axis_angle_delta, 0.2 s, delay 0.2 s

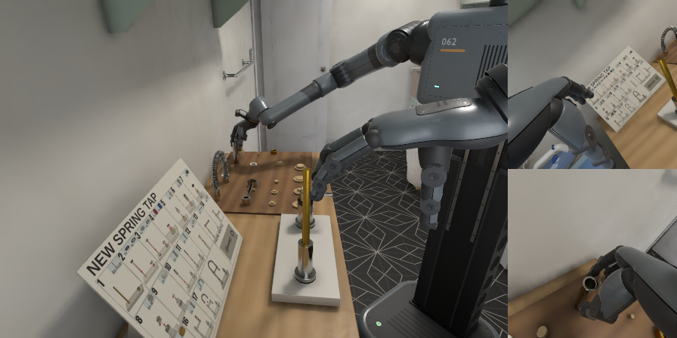R 396 -764 94, 34 -2 -94, -16 -99 -4, 23, tips 17 19 123, 26 73 125, 6 44 75, -13 40 67. L 717 188 386, 15 -21 -97, -55 79 -26, 96, tips 17 13 122, 29 -106 123, 6 -107 125, -18 -107 121. Base. Camera 983 374 570, -46 -78 -42, -85 53 -6

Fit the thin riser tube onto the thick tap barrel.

right position: 0.0 0.0 0.0; rotation: 0.06 0.08 -1.00 0.5; gripper: 1.5; thumb: 0.0 0.5 0.1; index: -0.1 -0.6 0.0; middle: 0.0 0.0 0.0; ring: 0.0 0.0 0.0
left position: 0.0 0.0 0.0
base: 0.0 0.0 0.0
